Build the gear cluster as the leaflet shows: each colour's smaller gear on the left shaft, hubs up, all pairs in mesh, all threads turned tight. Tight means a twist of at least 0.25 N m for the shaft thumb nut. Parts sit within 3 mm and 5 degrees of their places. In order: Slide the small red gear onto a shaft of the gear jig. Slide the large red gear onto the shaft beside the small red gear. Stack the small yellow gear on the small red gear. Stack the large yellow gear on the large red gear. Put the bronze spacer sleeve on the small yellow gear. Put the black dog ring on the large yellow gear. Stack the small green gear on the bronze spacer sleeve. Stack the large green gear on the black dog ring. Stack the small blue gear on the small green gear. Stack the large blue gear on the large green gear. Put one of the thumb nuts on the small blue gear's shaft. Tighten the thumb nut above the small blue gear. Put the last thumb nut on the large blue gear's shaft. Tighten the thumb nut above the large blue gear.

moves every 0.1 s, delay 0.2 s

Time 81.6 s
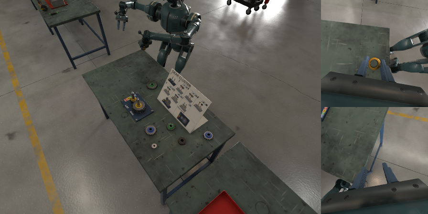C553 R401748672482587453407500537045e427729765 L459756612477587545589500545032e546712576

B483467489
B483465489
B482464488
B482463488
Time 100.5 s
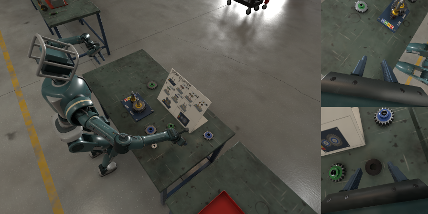C553 R540794397541586530559500419073e452721353 L377749552544587476452500412043e280719557

L468500529500489501500e482510483
L478501521500494501500
L488501513
L495501506500499500500
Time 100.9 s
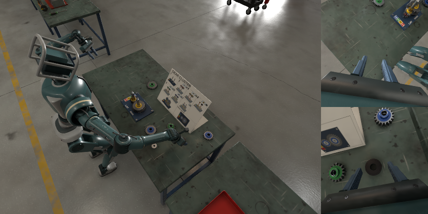C553 R540794397541586530559500419073e452721353 L361748567548587485470500405043e269724548

hold
hold
hold
hold
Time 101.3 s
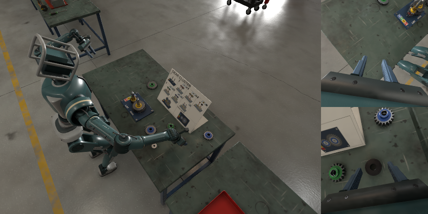C553 R540794397541586530559500419073e452721353 L357748570548587486472500404043e267725546

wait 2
R501500501
hold
R500500500
hold
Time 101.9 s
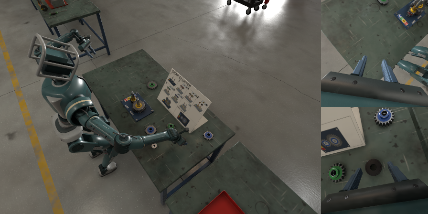C553 R540794397541586530559500419073e452721353 L358748570548587486472500404043e267725546

R500502501
R501509505
R502516507
R502519505499501500500
R501517503
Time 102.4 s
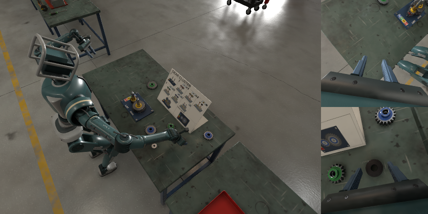C553 R540797398541586530559500419073e453721354 L358748570548587486472500404043e267725546

R501512501500500500500
R500507501
hold
hold
